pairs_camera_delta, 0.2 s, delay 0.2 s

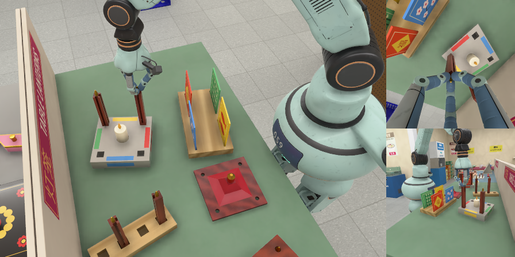R -160 -117 910, -2 62 78, -93 27 -24, 4, tips 0 -9 145, 9 5 146, -9 5 146. Base. Camera 1630, 1 -62 -78

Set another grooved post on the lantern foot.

position x=+0 y=+15 z=+18 rotation rx=+0.0 ry=+0.1 rz=-0.1 grip=-4 thumb thumb_x=+0 thumb_y=+9 thumb_z=-5 index index_x=-12 index_y=-7 index_z=-7 middle middle_x=+12 middle_y=-7 middle_z=-7 | base forward=+0 left=+0 turn_left=+0.0
